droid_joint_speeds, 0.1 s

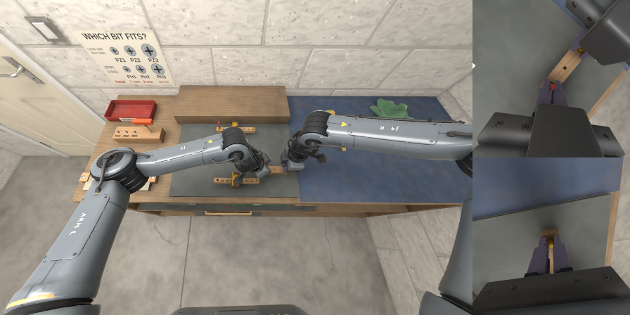R joints 106 37 -127 106 -61 5 68, 466 -222 56, 0 0 -100, -100 3 0, 13. L joints 73 10 -86 93 -63 -25 100, 467 -125 66, 23 -41 -88, -88 -48 0, 7. Torso joints 594. Base. Head -1 65. Camera 221 -1 685, 43 -1 -90, -2 -100 0

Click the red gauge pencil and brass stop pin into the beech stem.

[0.00, 0.00, 0.00, 0.00, 0.00, 0.00, 0.00, 1.00, 0.00, 0.00, 0.00, 0.00, 0.00, 0.00, 0.00, 1.00, 0.000, 0.000, 0.000, 0.00, 0.00, 0.00]
